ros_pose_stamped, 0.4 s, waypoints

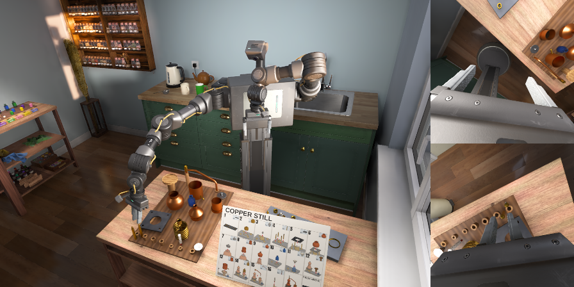R 596 -676 130, 19 -17 -97, -65 -76 0, 24. L 310 -62 386, 0 0 -100, 0 -100 0, 110. Base. Camera 1572 -279 1079, -86 0 -51, 4 100 -7
right_pose: {position: {x: 0.5960, y: -0.6758, z: 0.1304}, orientation: {x: 0.930, y: -0.344, z: 0.122, w: 0.046}}
right_gripper: {position: 0.0235}
left_pose: {position: {x: 0.3102, y: -0.0625, z: 0.3857}, orientation: {x: -1.000, y: 0.000, z: 0.000, w: 0.000}}
left_gripper: {position: 0.1100}
base: {forward: 0.0000, left: 0.0000, turn_left: 0.000}

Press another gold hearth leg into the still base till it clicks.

right_pose: {position: {x: 0.5964, y: -0.6746, z: 0.1197}, orientation: {x: 0.930, y: -0.344, z: 0.122, w: 0.046}}
left_pose: {position: {x: 0.3101, y: -0.0620, z: 0.3857}, orientation: {x: -1.000, y: 0.000, z: 0.000, w: 0.000}}
